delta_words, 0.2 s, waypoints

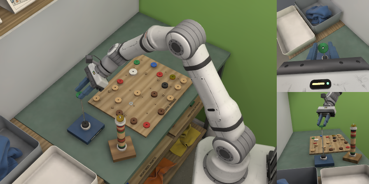R -230 1120 963, -70 64 -30, -40 0 92, 31. Base. Camera 2175, 0 76 65, 100 0 0

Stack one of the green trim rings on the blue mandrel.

R down 7 close 30 B500500500
